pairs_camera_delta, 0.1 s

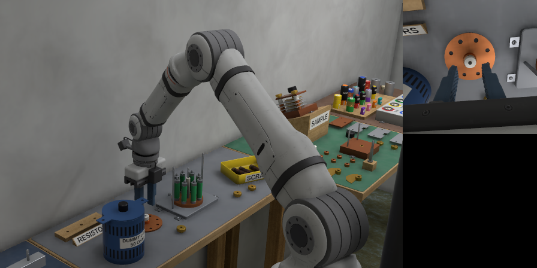R -149 185 1526, -4 93 37, 62 -27 74, 34. Camera 1603, 4 -93 -37

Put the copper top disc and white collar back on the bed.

position x=-1 y=+7 z=+2 rotation rx=+0.0 ry=-0.1 rz=+0.0
